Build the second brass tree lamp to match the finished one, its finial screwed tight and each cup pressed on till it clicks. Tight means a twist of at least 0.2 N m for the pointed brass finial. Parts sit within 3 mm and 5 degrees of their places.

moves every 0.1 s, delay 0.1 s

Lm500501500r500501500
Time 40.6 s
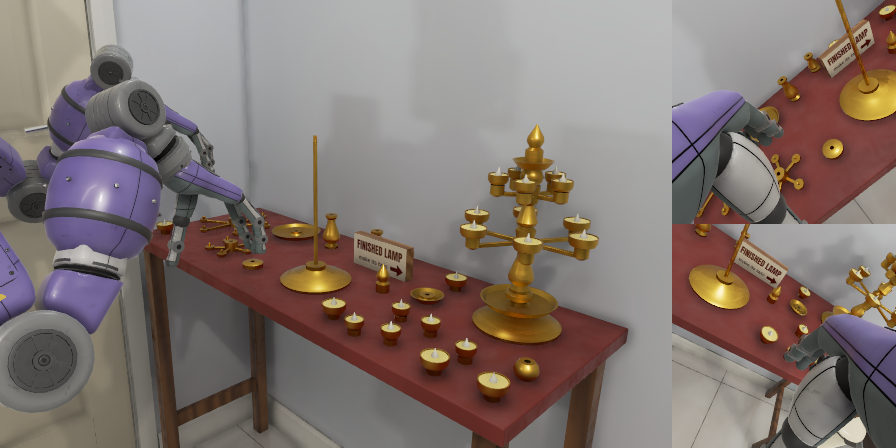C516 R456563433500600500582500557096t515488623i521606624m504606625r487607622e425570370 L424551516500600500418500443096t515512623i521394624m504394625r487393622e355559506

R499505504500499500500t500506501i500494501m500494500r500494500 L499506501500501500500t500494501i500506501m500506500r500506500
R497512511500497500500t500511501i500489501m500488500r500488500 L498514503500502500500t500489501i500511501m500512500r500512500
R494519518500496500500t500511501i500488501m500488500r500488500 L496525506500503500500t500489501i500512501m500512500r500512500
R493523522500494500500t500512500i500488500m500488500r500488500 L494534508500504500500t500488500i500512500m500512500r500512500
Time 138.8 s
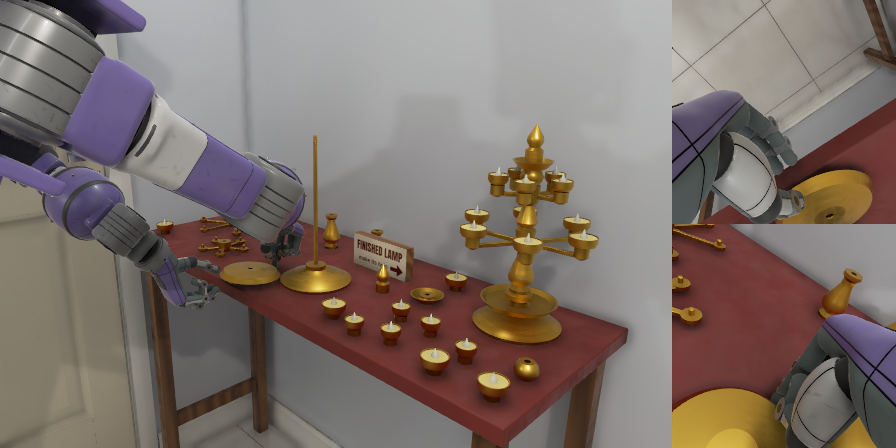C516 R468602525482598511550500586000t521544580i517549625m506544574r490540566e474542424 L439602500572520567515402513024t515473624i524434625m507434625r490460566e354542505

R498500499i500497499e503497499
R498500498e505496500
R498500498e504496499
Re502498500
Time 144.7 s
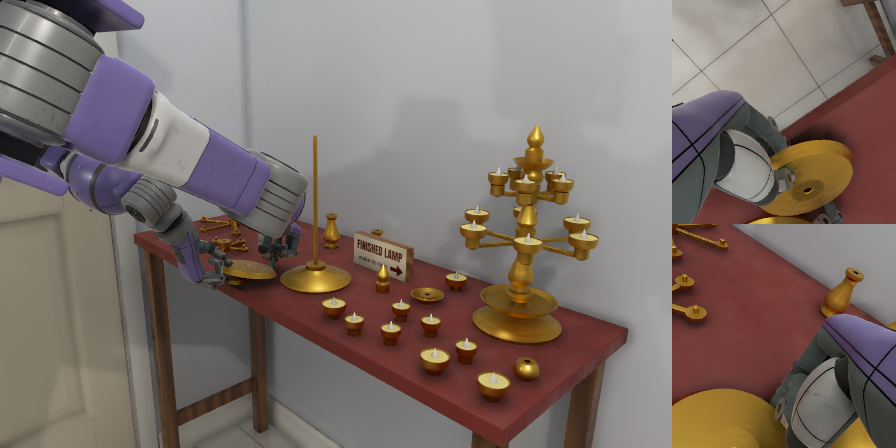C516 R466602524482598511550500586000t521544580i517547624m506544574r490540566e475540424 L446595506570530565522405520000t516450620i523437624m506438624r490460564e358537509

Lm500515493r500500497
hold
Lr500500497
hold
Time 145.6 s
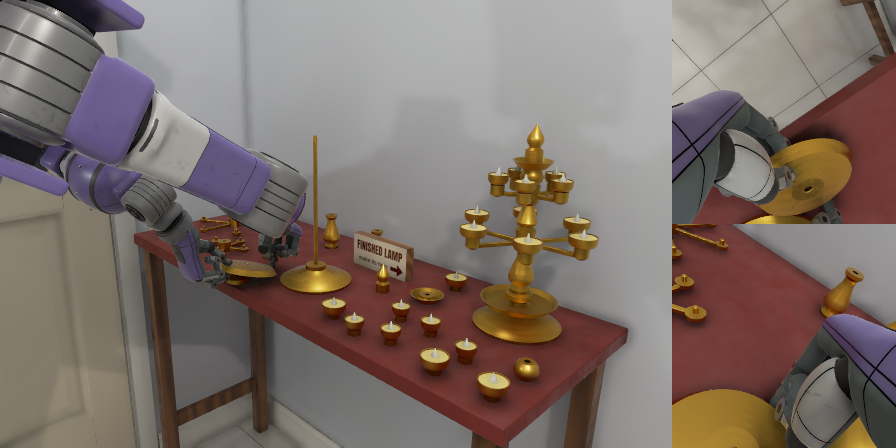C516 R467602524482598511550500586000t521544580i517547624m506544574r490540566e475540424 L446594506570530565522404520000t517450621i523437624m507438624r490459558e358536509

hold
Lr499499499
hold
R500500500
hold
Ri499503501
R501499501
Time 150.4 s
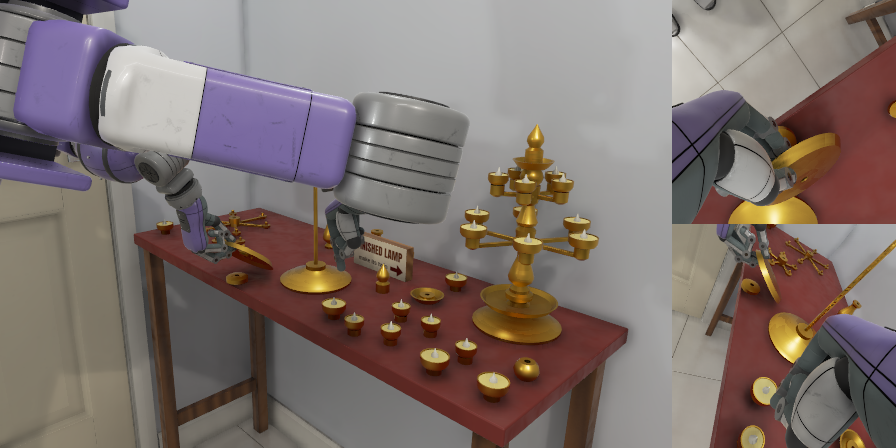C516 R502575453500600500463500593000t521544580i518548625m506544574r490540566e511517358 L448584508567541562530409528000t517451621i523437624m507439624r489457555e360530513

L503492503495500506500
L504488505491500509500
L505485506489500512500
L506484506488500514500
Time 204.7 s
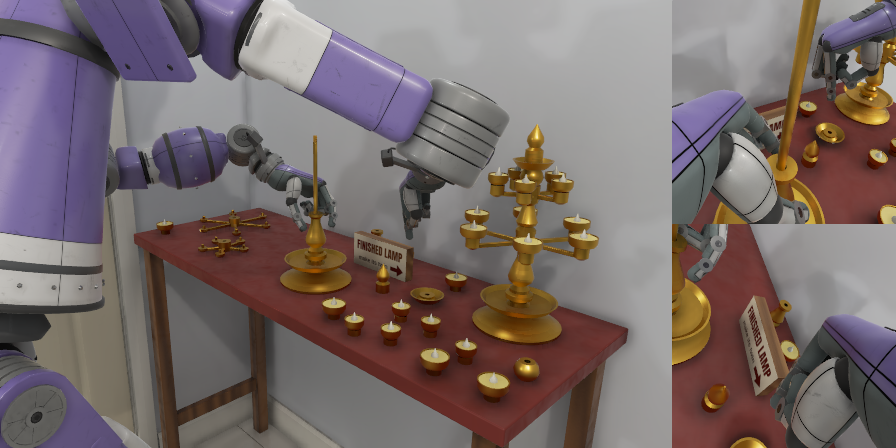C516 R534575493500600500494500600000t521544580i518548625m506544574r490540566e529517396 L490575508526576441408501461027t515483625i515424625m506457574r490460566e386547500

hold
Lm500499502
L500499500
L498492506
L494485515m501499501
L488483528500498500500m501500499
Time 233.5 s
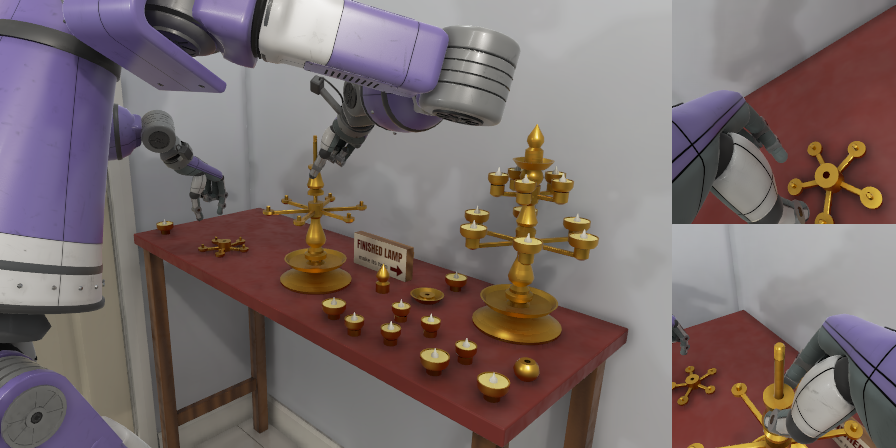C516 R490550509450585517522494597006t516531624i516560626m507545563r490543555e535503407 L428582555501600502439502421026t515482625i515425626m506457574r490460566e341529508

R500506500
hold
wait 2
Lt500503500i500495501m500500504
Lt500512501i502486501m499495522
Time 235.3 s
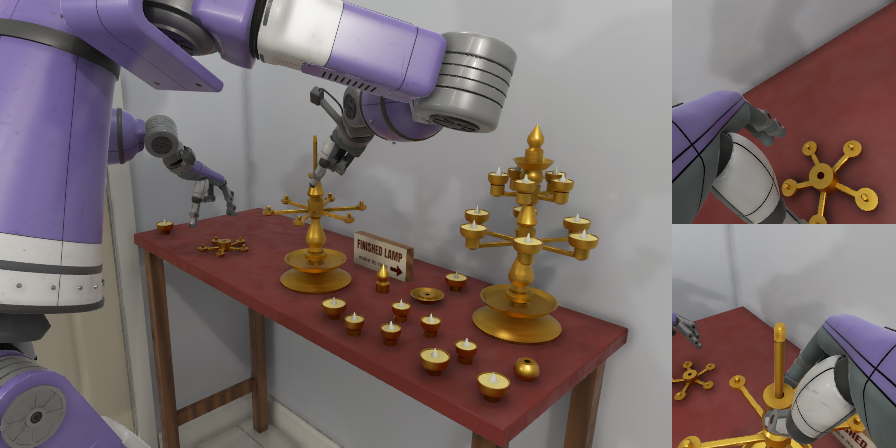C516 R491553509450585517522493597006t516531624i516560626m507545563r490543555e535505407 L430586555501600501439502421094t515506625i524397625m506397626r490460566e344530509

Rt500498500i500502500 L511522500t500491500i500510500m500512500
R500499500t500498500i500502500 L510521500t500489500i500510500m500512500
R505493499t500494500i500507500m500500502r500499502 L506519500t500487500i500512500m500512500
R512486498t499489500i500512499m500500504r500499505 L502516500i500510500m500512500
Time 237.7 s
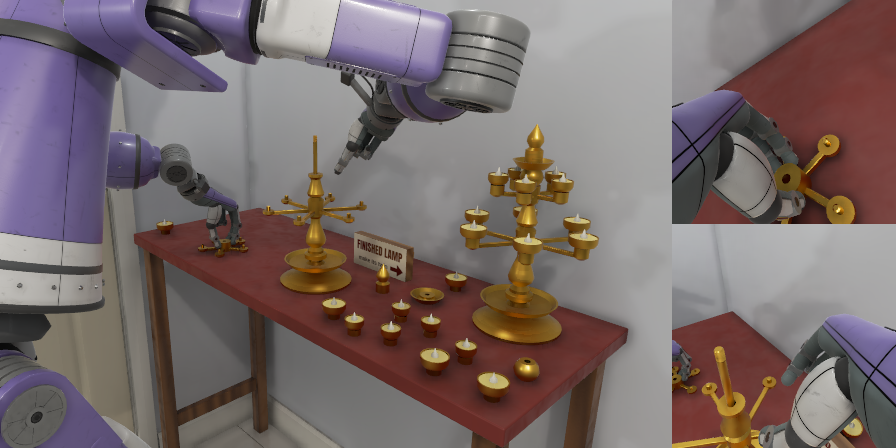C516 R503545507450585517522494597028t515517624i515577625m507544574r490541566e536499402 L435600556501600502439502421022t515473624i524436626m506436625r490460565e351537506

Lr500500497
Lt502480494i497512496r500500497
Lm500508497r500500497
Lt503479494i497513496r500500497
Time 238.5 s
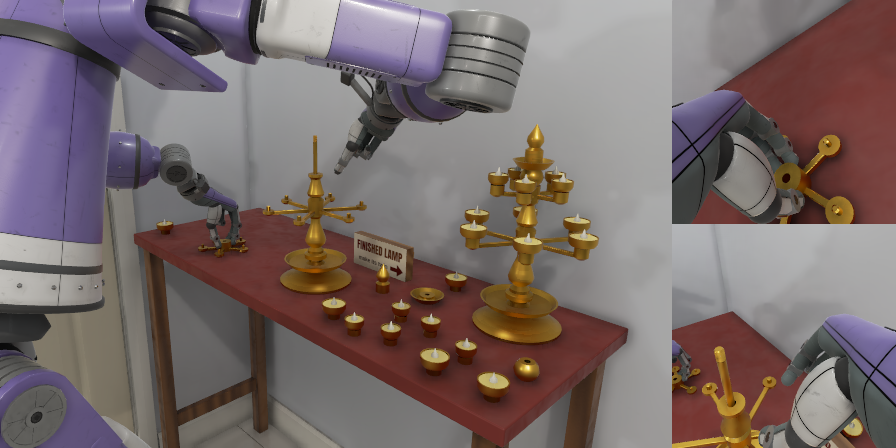C516 R503545507450585517522494597028t515517624i515577625m507544574r490541566e536499402 L435600556501600502439502421021t515472624i524436626m506436625r490459558e351537506

L500493500t503476492
L500488500t504476492i497516495m499510496r500499499
L500486500t504474491m499511496
L500489501
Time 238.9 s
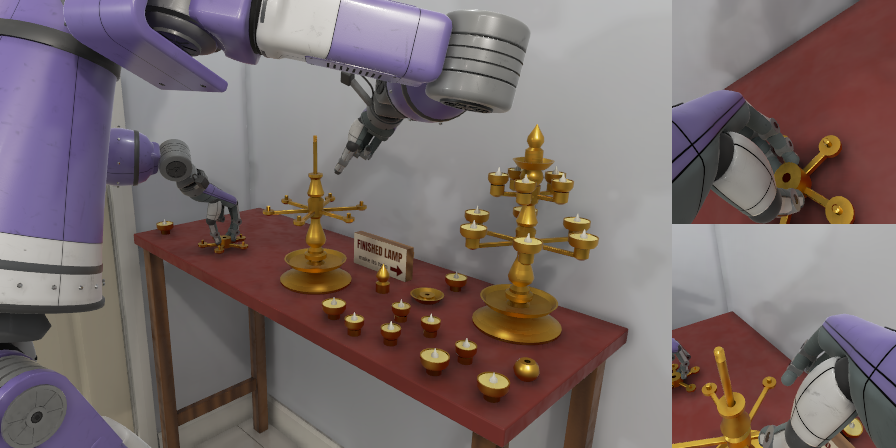C516 R503545507450585517522494597028t515517624i515577625m507544574r490541566e536499402 L435597556501600502439502421021t515471624i525436626m506436625r490458556e351536507

Li497516494m500510496r500499500
L500498500
hold
R500500499 L501498499
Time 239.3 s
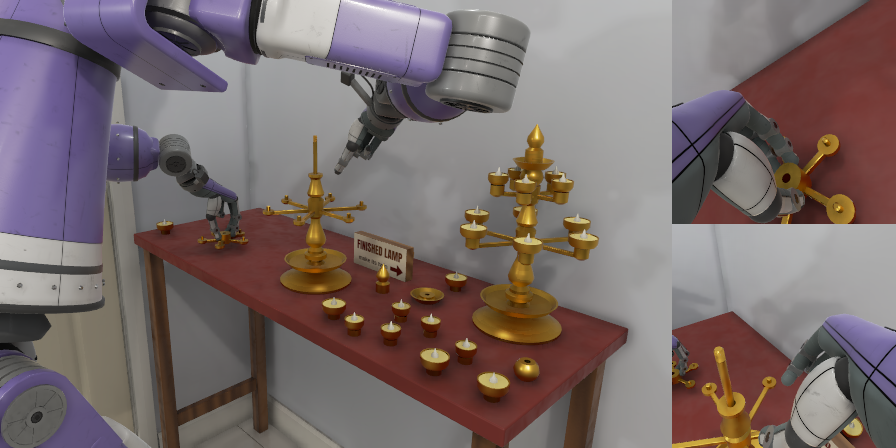C516 R503545507450585517522494597028t515517624i515577625m507544574r490541566e536499402 L435595556501600502439502421020t515471624i524436626m506436625r490457556e350535507

R502502494503502498500 L506490495500501500500
R505505488507504496500 L512481490500503500500
R509508480511507494500 L518470485501505500500
R510509476513508493500 L521463482500506500500
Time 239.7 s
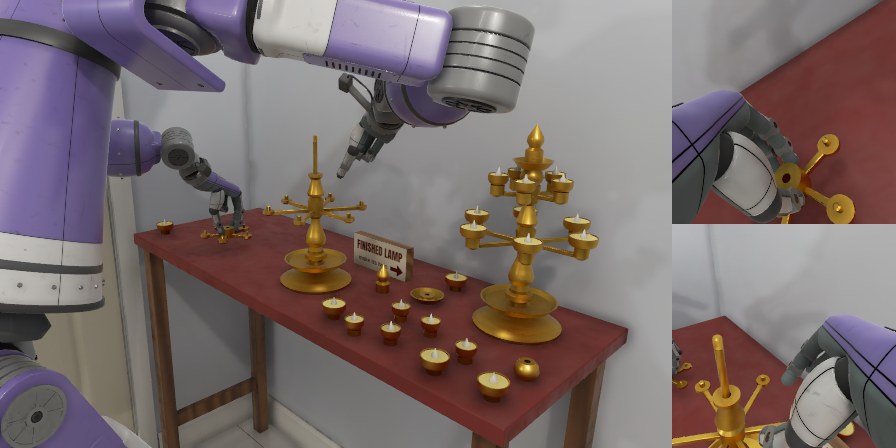C516 R505547504454585525525486596028t515517624i515577625m507544574r490541566e536499397 L438590553501600502436502423020t515471624i524436626m506436625r490457556e351535508

R508508476512507493500 L520463482500506500500e508492511
R507507479511506494500 L517466485500505500500
R507507480510506494500 L515469487500504500500
R506507482508505494500 L513471489500504500500
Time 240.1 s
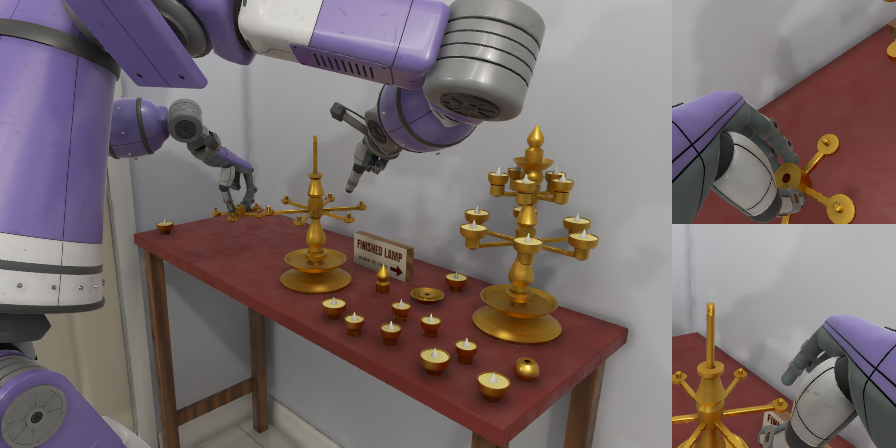C516 R509550494468583546533465587028t515517624i515577625m507544574r490541566e532499380 L447573545502600502430503429020t515471624i524436626m506436625r490457556e355532512

R505507483508505494500 L512473489500504500500
R504506484508506495500 L512475490499504500500
R504507483507506495500 L512474490499504500500
R505507482507506494500 L513473490500504500500
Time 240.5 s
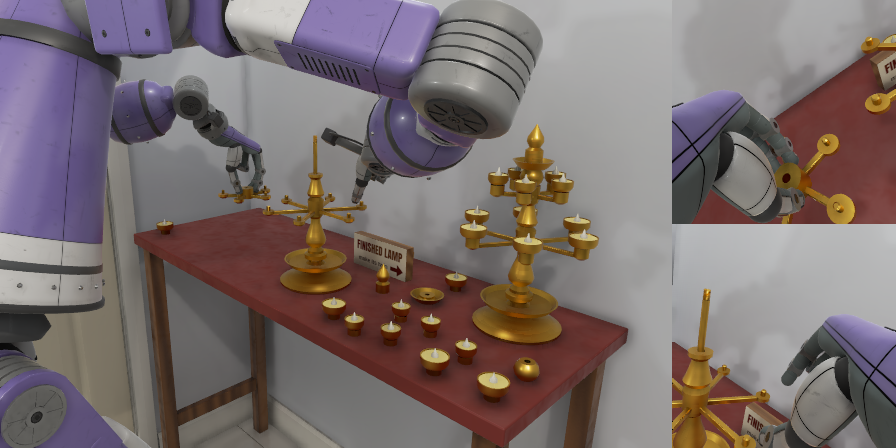C516 R511552488477580556537454581028t515517624i515577625m507544574r490541566e528501373 L452563541502600502426502433020t515471624i524436626m506436625r490457556e359531515

R505508481507507494500 L513472489500504500500
R505509479508508494500 L514470488500504500500
R506510473509510492500e463529465 L517463485500505500500
R508512466509512490500e446537458 L520458482500507500500
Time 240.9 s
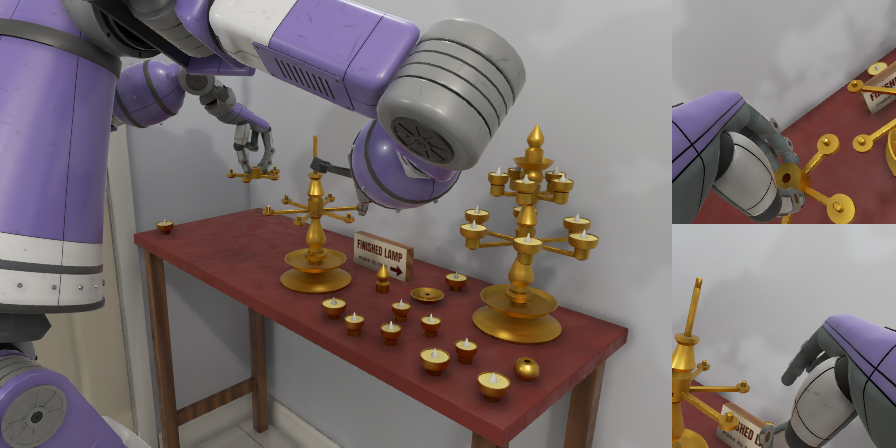C516 R514555480490574566540442571028t515517624i515577625m507544574r490541566e522505364 L458551536502600502422502437020t515471624i524436626m506436625r490457556e365528518

R510514460508514489500e432538458 L523454480500507500500
R511516458506516490500e431531465 L525455479500507500500
R511517457504517491500e444515474 L527457478500507500500e539479511
R512517457502517493500 L528463477500507500500
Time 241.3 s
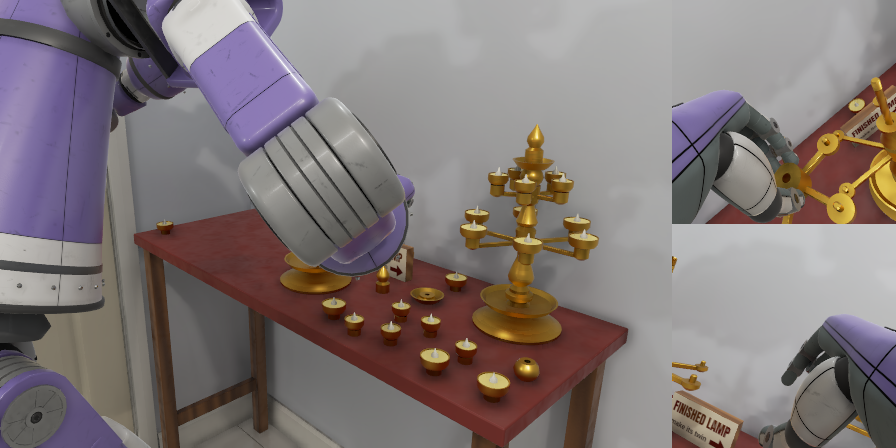C516 R520561463516566573544429555028t515517624i515577625m507544574r490541566e496520347 L468532528502600502416503446020t515471624i524436626m506436625r490457556e379522523

R513516457499518495500 L532469473500507500500
R515517457495518498500 L535480469499507500500
R517515461493517501500 L534491470500506500500
R519514464491517504500 L530500474500505500500
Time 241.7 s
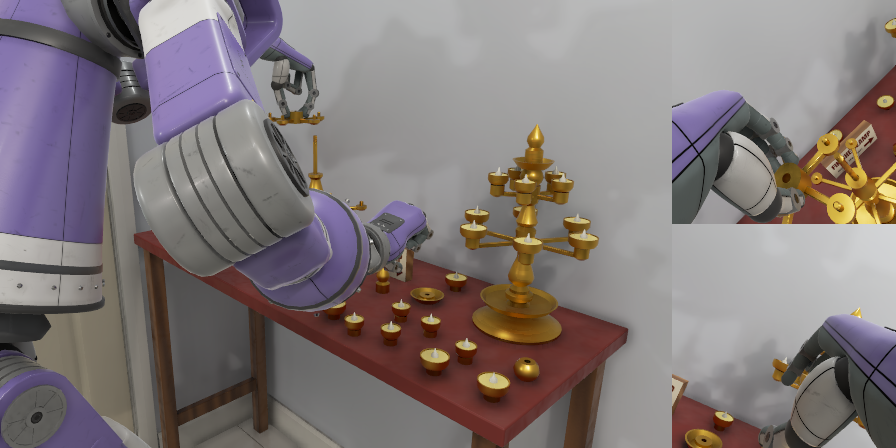C516 R527568444538567563553428545028t515517624i515577625m507544574r490541566e480519340 L482521516502600501411502455020t515471624i524436626m506436625r490457556e397515524

R520513468490516506500e489494494 L520506484500504499500e513495497
R520512471490515508500e505488495 L511508491e501492503
R522511475489513510500e521482497 L504505497e497494504
R522511478489512511500e532478499
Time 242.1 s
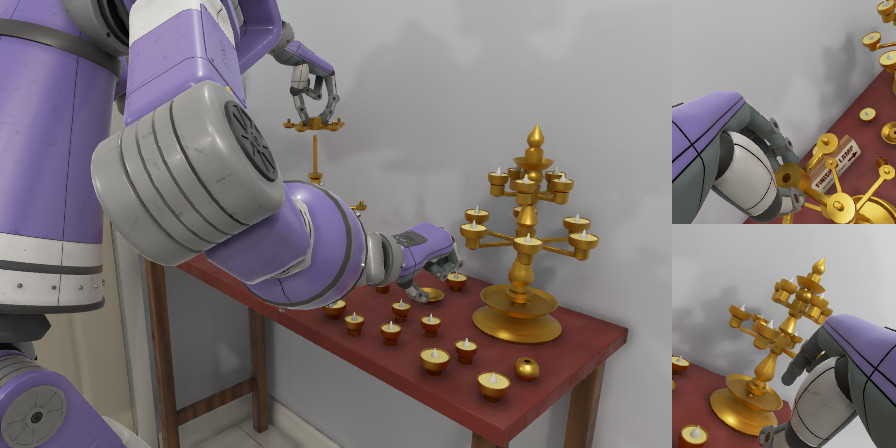C516 R536574430543579544569440540028t515517624i515577625m507544574r490541566e475516337 L490524509502600501409502459020t516471624i525436626m505436625r490457556e404512523

R523510480489511512500
R524509483489511512500
R525509486490510513500
R526509487490510514500
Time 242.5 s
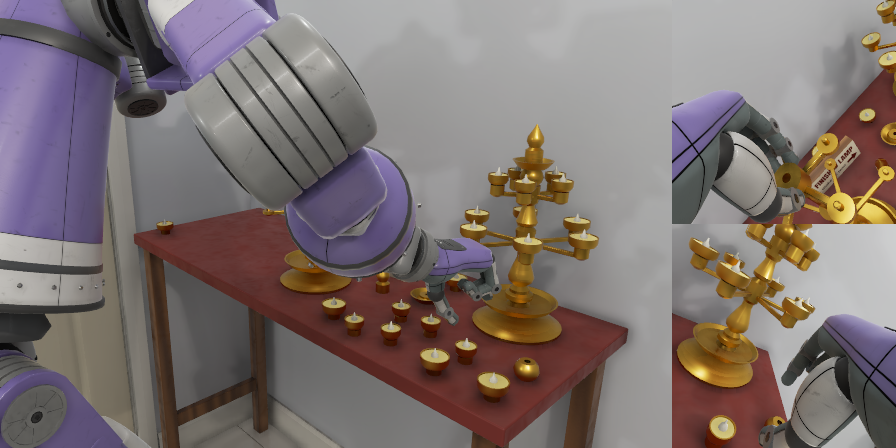C516 R546578421533591524585460536028t515517624i515577625m507544574r490541566e490507338 L490524509502600501409503459020t516471624i525436626m505436625r490457556e404512523

R527508489490509515500e537480517
R527508491491509515500e530486516
R525507493492508514500e524493516
R522506495493507512500e521494515
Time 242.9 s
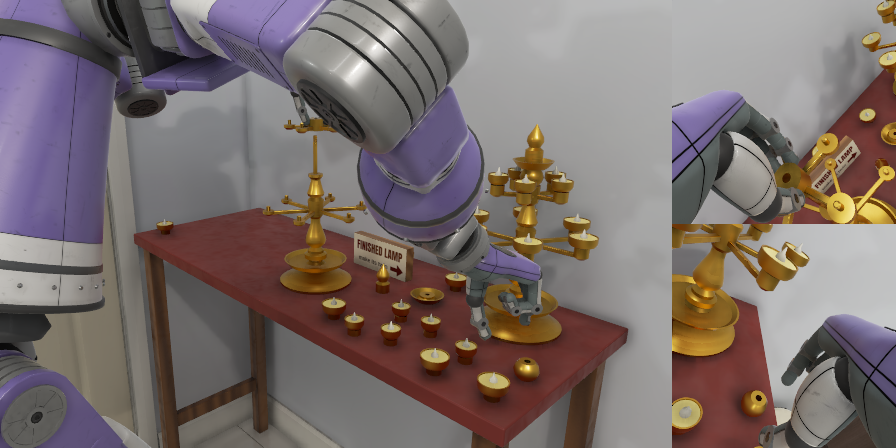C516 R557583416514599508595484527028t515517624i515577625m507544574r490541566e505498344 L490524509502600501409503459020t516471624i525436626m505436625r490457556e404512523

R517504496495505509500e517496514
R510503497497503506500e509499508
R504501499
hold
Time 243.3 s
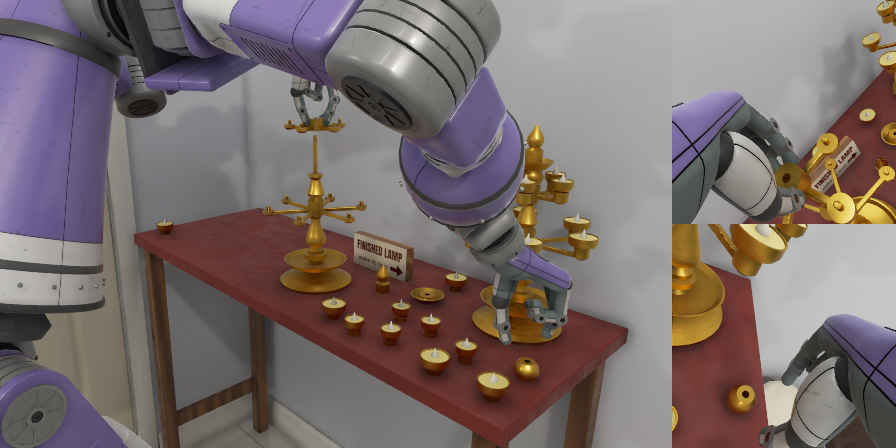C516 R562584414502600501598498522028t515517624i515577625m507544574r490541566e511497349 L490524509502600501409503459020t516471624i525436626m505436625r490457556e404512523

R500500500
hold
L500500500
L499502500500502501500
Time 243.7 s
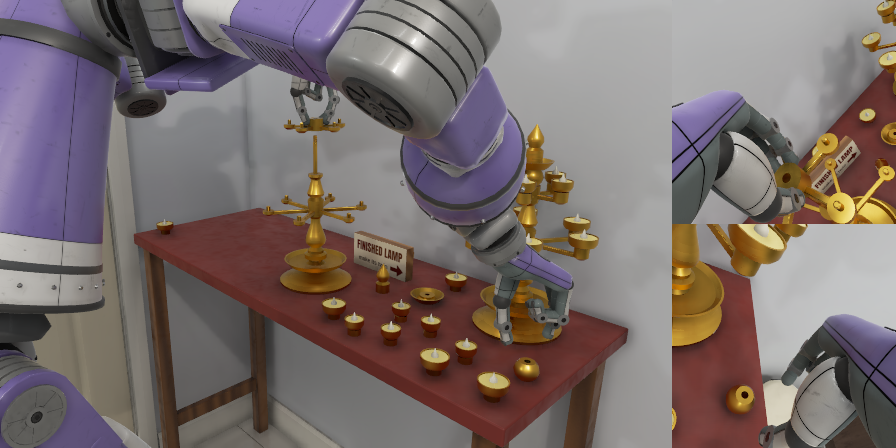C516 R563584414502600501598498522028t515517624i515577625m507544574r490541566e511497349 L490524509503600501409503459020t516471624i525436626m505436625r490457556e404512523

L499505499500503502500t502474491i497517494
L500508499
L500510500
L500512500
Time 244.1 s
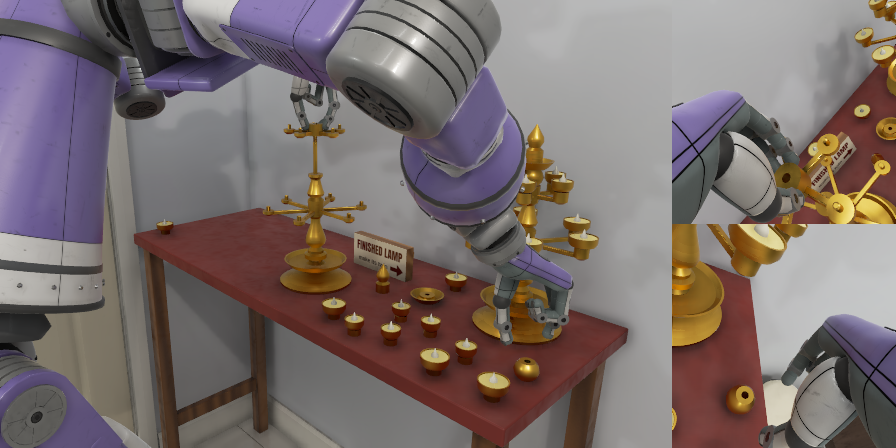C516 R563584414502600501598498522028t515517624i515577625m507544574r490541566e511497349 L489527509501600501408501461020t515471624i525436626m505436625r490457556e403513523

L500516500
L500523500
L499529500
L500525500
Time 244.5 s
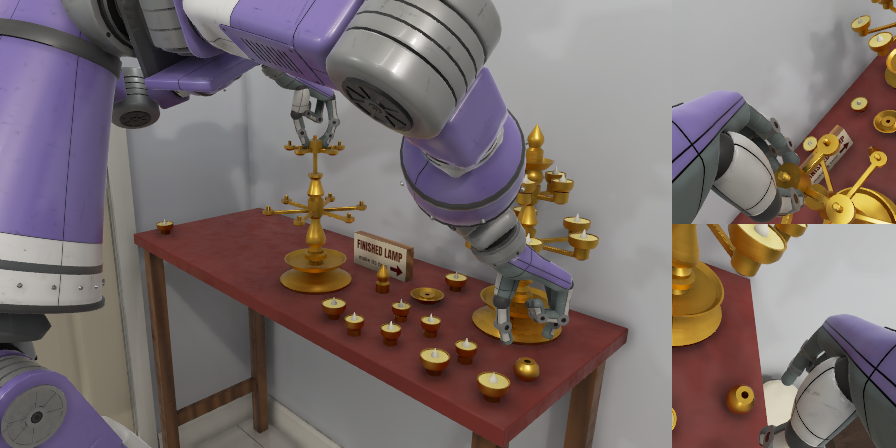C516 R563584414502600501598498522028t515517624i515577625m507544574r490541566e511497349 L489536509501600501408501461020t515471624i525437626m505436625r490457556e401517522

L500520500
L500514500
L500510500
L499505500
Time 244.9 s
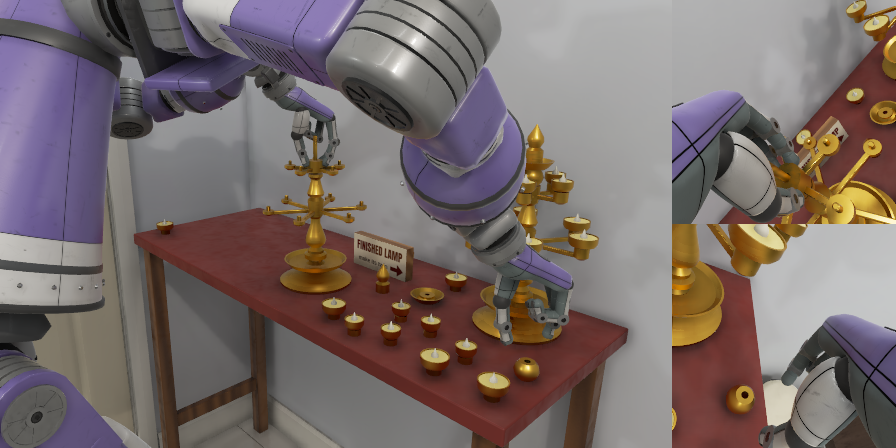C516 R563584414502600501598498522028t515517624i515577625m507544574r490541566e511497349 L489544509501600501408501461020t515471624i525437626m505436625r490457556e399522520

Lt504474491i496517494
hold
hold
hold
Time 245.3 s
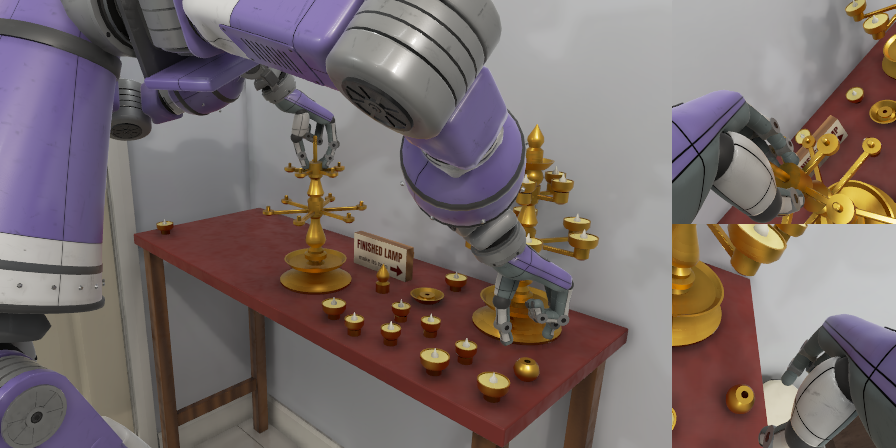C516 R563584414502600501598498522028t515517624i515577625m507544574r490541566e511497349 L489545509501600501408501461020t515471624i525437626m505436625r490457556e398522520

hold
Rt500496501i501505502m499500506
Rt500487501i504512502m498506525
Rt500478500i505522500m498531545
Rt500476498i506520499m497557543
Rt500482497i506514498m501554525
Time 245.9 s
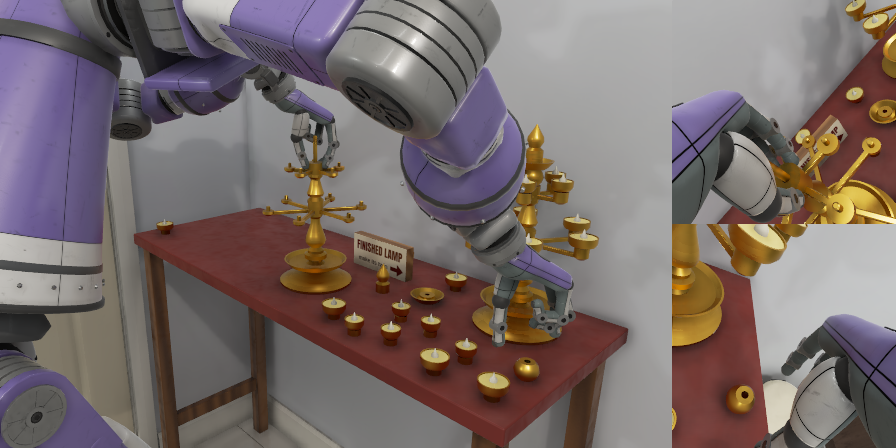C516 R563584414502600501598498522060t515501625i519594627m503558611r490541566e511497349 L489545509501600501408501461020t515471624i525437626m505436625r490457556e398522520

Rt500491498i504508498m503532506
Rm503514500
hold
hold
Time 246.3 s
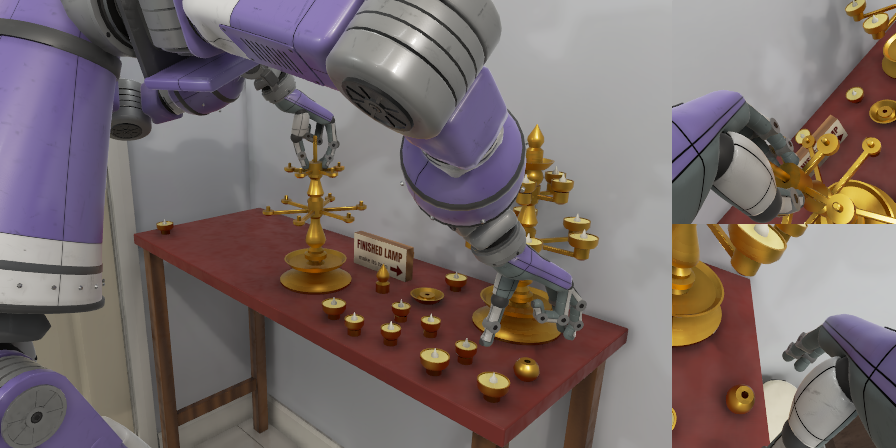C516 R563584414502600501598498522096t515488623i524605624m506604625r490541566e511497349 L489545509501600501408501461020t515471624i525436626m505436625r490457556e398522520

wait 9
R500501501t500503501i500499501m500499500 Lt504475491
R502508505t500510501i500490501m500494500 L500502500t502488497i498508498m501505498
R505516509t500511501i500485501m500488500 Lt500501500i500499500m500500501
R507520513t500512500i500489500m500489500 Lm500499500
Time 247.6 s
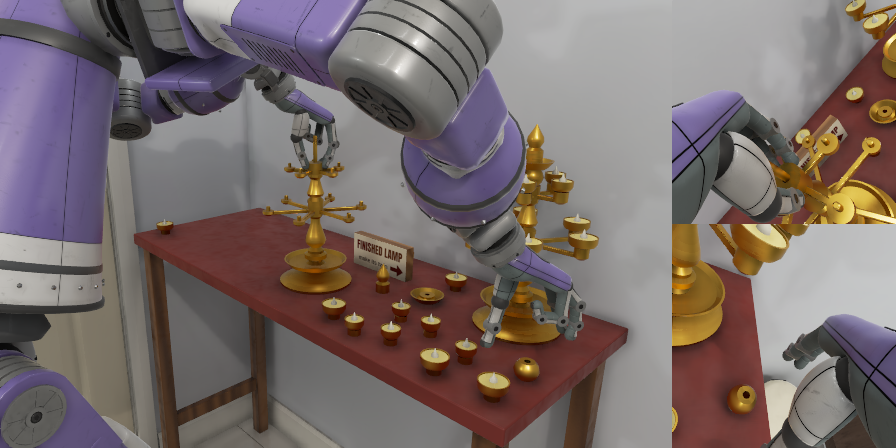C516 R563586415502600501598498522096t515491624i523603625m506605625r490541566e513497350 L489545509501600501408501461020t515471624i525436626m505436625r490457556e398522520

R507521513t500511500i500491500m500489500e525496528 Lt500501500i500499500m500498500
R506521509t500512500i500489500m500488500e522496527 L500501500t500502500i500499500m500498500
R505521505t500507500i500489500m500488500e509509515 L500498500t500503500i500497500m500497500
R502519503t500506500i500496500m500495500e496523503 L500489500t500509500i500490499m500491500r500502504
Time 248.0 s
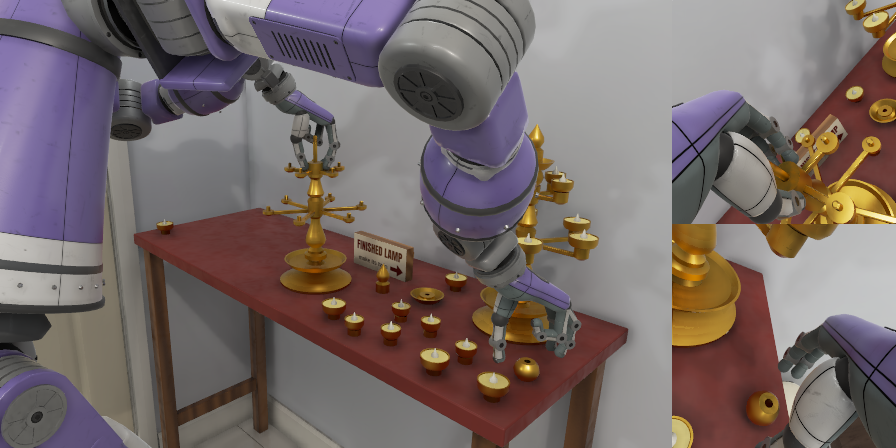C516 R566595420502600501598498522067t515506624i523587626m506590626r490541566e522496361 L489545509501600501408501461025t515474625i525434626m506434625r490457556e398523520

R499517501t500504500i500498500m500495500e490526497 L500478499t500510500i499487499m500489500r500503506
R499510500t501508500i500496500m500497499r500500499 L500469499i499491500m501492500r500503507
Rt500501500i500499500m500498500r500499500 L500467500t500503500i499497500r500501506
Rt500508499i500496499m500496499r500500499 L501471500
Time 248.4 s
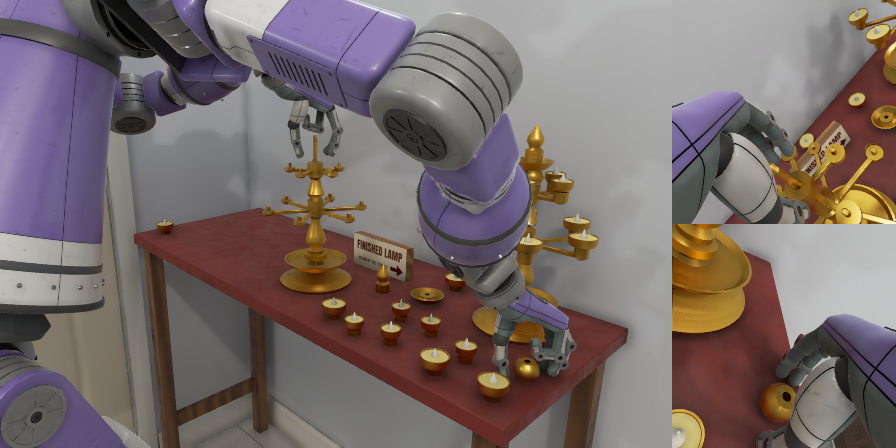C516 R566601420502600501598498522052t515513624i523580626m506581625r490541566e520505361 L489537509501600501408501461045t515483625i524422625m506423625r490460562e400519521

Rt500498500i500501500m500499500r500500501 L501479500
Rt500498500 L500489500r500500501
Lr500500501
hold
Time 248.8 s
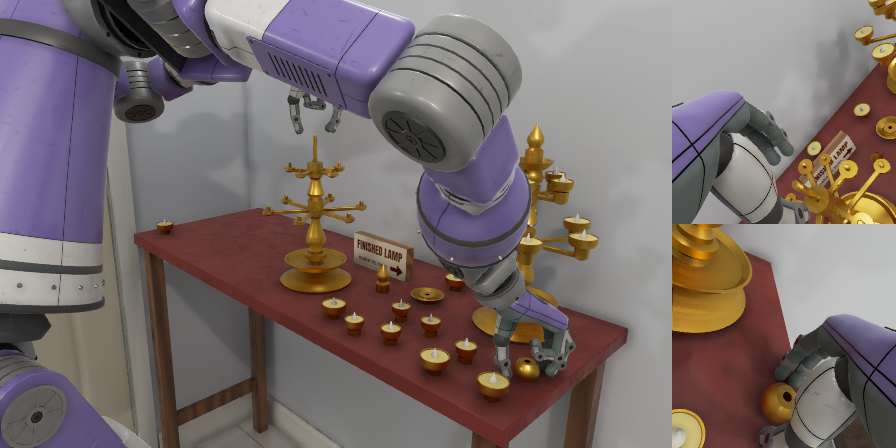C516 R566601420502600501598497522049t515515624i523579625m506579625r490540566e520505361 L489528509501600501408501461046t515484625i524422625m506423625r490460565e403514522

Rm500501500
Rt500503500i500497500m500498500
Rt500505500i500495500m500496500
Ri500495500
Rt500504500i500495500m500496500
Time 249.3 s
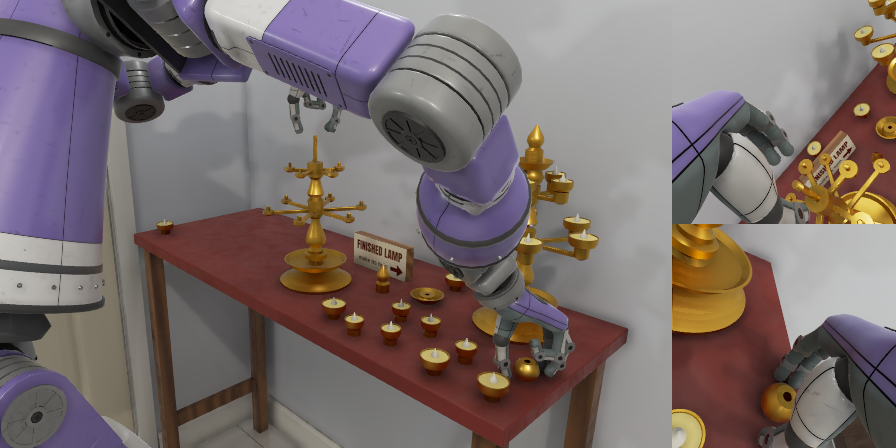C516 R566601420502600501598498522043t515518624i523576626m506577625r490540567e520505361 L489528509501600501408501461046t515484625i524422625m506423625r490460566e403514522

Rt500504500i500495500m500496500
Rt500504500i500495500m500496500
Rt500504500i500494500m500496500
Rt500504500i500494500m500496500
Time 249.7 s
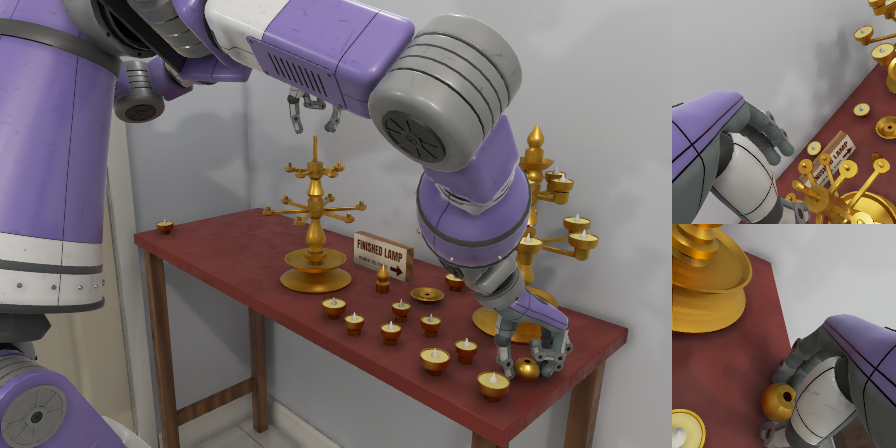C516 R566601420502600501598498522035t515521624i523571626m506572625r490540567e520505361 L489528509501600501408501461046t515484625i524422625m506423625r490460566e403514522

Rt500504500i500499500m500496500
Rt500504500m500496500
Rt500499500m500496501
Rt500501499i500498499m500501500
Rt500508499i500494499m500498499r500500499
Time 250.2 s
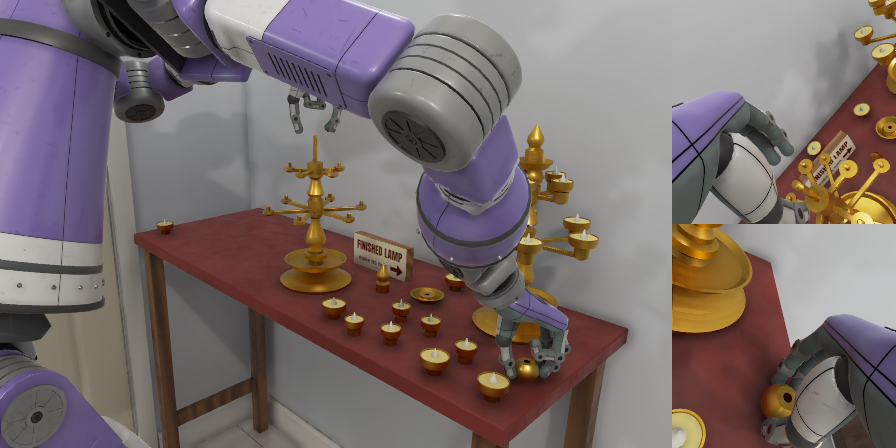C516 R566601420502600501598498522030t515524625i524569626m506568625r490540567e520505361 L489528509501600501408501461046t515484625i524422625m506423625r490460566e403514522

Rt501515496i499492498m500495497r500500497
Rt501516497m500494498
Rt501511497r500500497
R500499500r500500497
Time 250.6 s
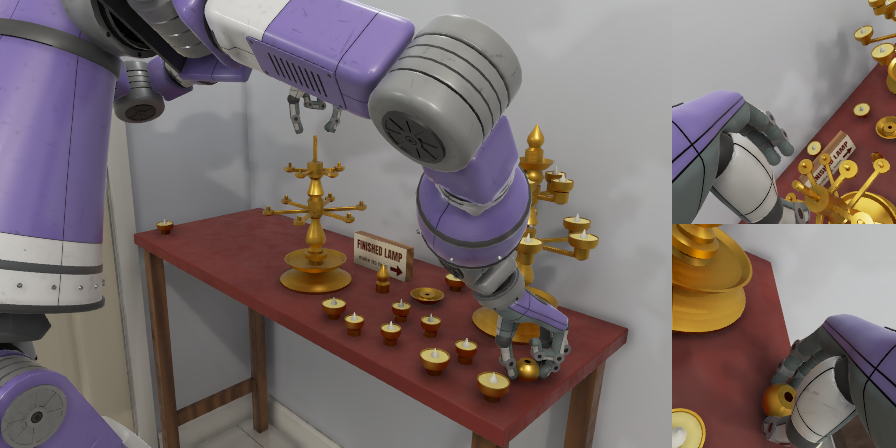C516 R566602420502600501598498522026t515526624i524567625m506568625r490540564e520505361 L489528509501600501408501461046t515484625i524422625m506423625r490460566e403514522

R500496500
R500492500t501511498r500500497
R500489500
R500487500r500501497
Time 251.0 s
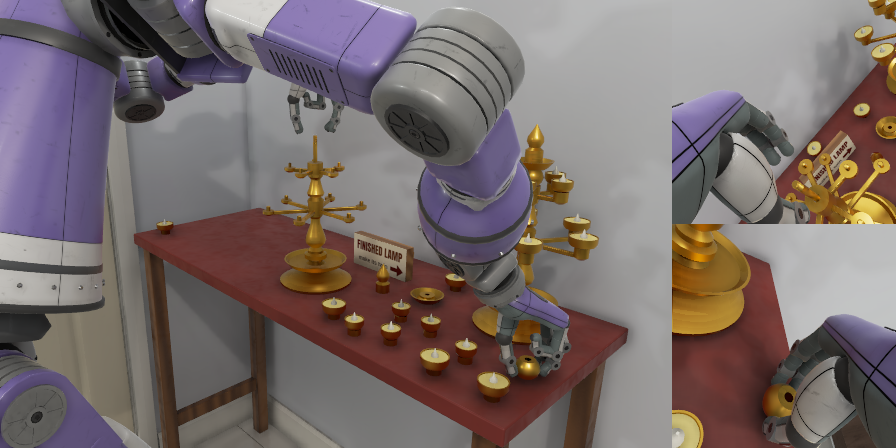C516 R566600420502600501598497522027t515526624i524567625m506568625r490540561e520503361 L489528509501600501408501461046t515484625i524422625m506423625r490460566e403514522

R500490501t501512497r500501497
Rt501514496i499492498m500494498
Rt501516496m500493498r500501498
Rt501516496i499491498
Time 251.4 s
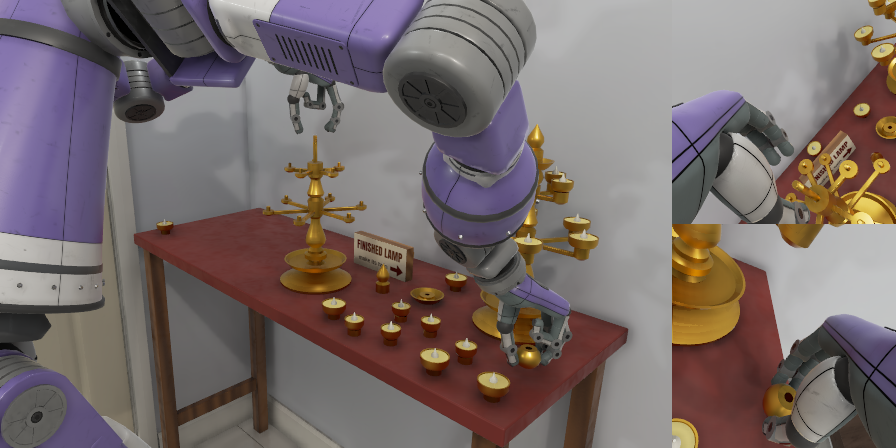C516 R566596420502600501598497522026t515526624i524567625m506568625r490541557e522498362 L489528509501600501408501461046t515484625i524422625m506423625r490460566e403514522

R500498499r500501499 L499499501
R498491498499499500500m500492497r500501499e500492497 L495493504500498500500
R495483499499498500500e496490491 L490487507500496500500
R491472499500496501500e482497477 L482479512500495499500e489488509
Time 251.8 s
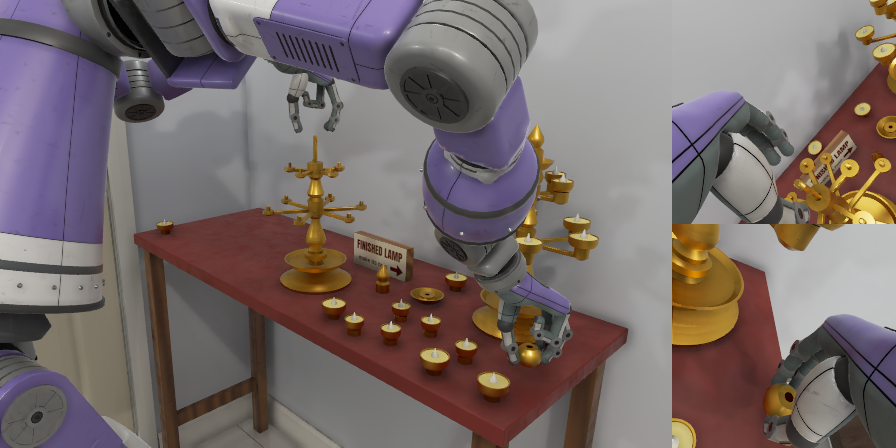C516 R566595420502600501597498522026t515526624i524567625m506568625r490543556e522496361 L489527510501600501408501460046t515484625i524422625m506423625r490460566e403514523

R488459497500494500500 L474471518500492499500
R487450496500493499500e462507463 L467471522500491500500
R487447498500492499500e462510469 L464475526500490500500e473485512
R486447500500492500500e466512476 L461484529500490500500e462482513
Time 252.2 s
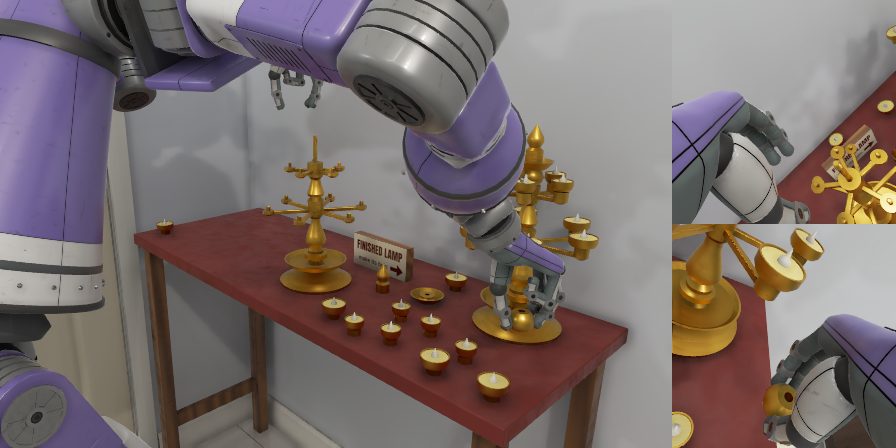C516 R561579419502600500595498530026t515526624i524566625m506567625r490543556e511497348 L478516517502600501413502451046t515484625i524422625m506423625r490460566e396508527

R485447503500492500500e471512483 L458491531500490500500e456487510
R483448505500492500500e481505489 L457502530500490501500e456498504
R483449507500492501500e490499494 L458511529500490501500e456505499
R483448509500492501500e495505498 L459519529500489500500
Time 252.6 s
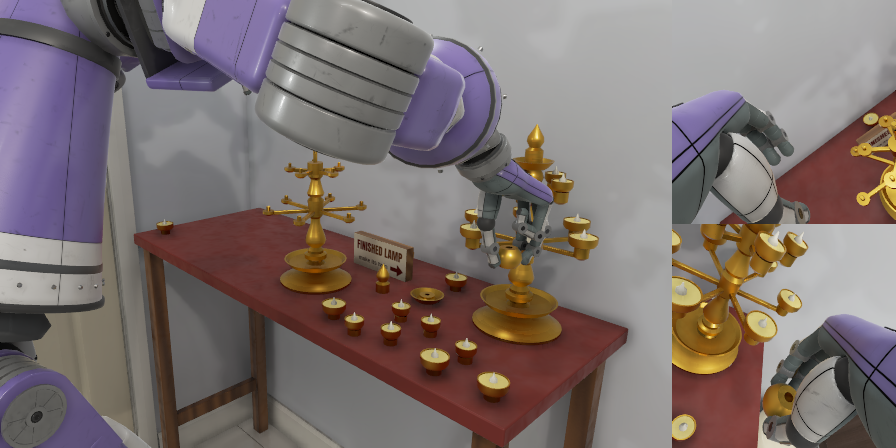C516 R554556419503600501591497541026t515526624i524566625m506567625r490543556e499501340 L461512529502600502422503438046t515484625i524422625m506423625r490460566e379504531

R483448511500492500500 L461524528500489500500
R481448514500492500500 L463528526500490500500
R481450516500492501500t502516496 L464531525500490500500
R481451518500492501500 L465534524500490500500
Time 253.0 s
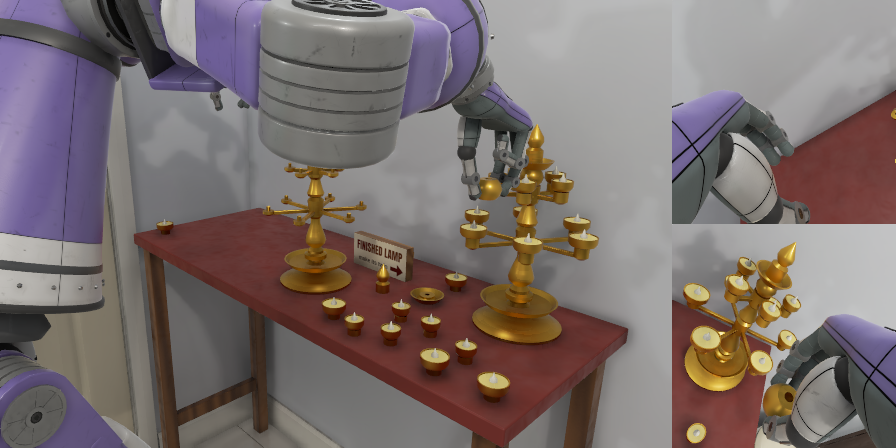C516 R546534423503600501585497552026t515526624i524566625m506567625r490543556e498501340 L444522541502600502432503427046t515484625i524422625m506423625r490460566e359508527

R480451520501492501500 L466535524501490500500
R480452522501493500500 L468535523501490500500
R480454524500493500500 L469536523500489500500
R479455527500492501500 L469537523500489500500
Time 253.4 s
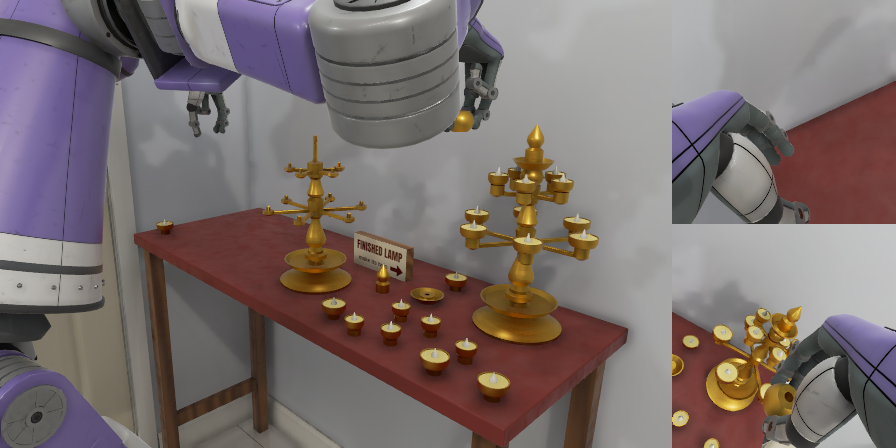C516 R538514431502600502579497561026t516526624i524566625m506567625r490543556e509497347 L429536552502600502444503417046t515484625i524422625m506423625r490460566e342511520

R478456529500492501500 L468538522501490500500
R478458531500493501500 L469537521501490500500
R477461532500493500500 L469536522500490500500
R476463535500492500500 L468537523500490500500
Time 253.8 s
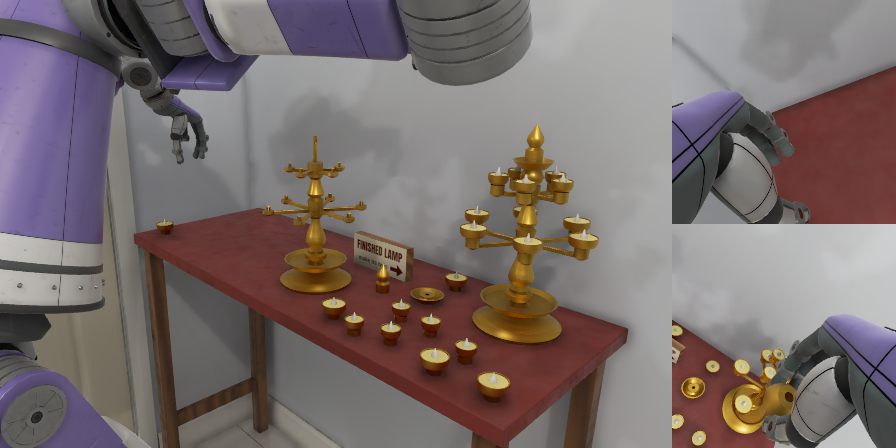C516 R528496442502600501571498570025t516526624i524566625m506567625r490543556e523486361 L416552561502600503457503410046t515484625i524422625m506423625r490460566e332511513

R476467537500492501500 L468535522501490500500
R476471539501492501500e514466544 L467534523501490500500
R475475541501492500500e510468546 L466533524501490500500
R474481543500492500500e506470548 L467530523501490500500
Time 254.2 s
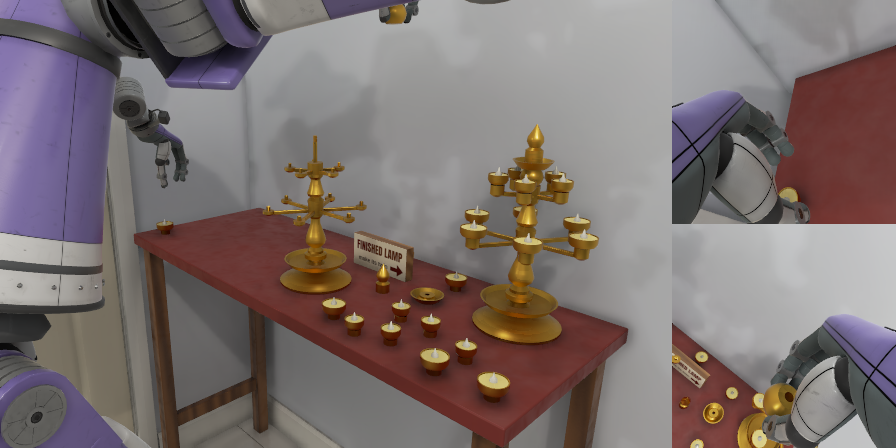C516 R518481458501600501562498578025t516526624i524566625m506567625r490543556e532470380 L401568571501600503472503404046t515484625i524422625m506423625r490460566e328512509

R473485545500492500500e502471547 L468525523501491500500
R474494546501493500500e500479544 L474519518500493500500
R475502546501492500500e497483543 L482512512500495500500
R476514545501492500500e498493541 L490507507
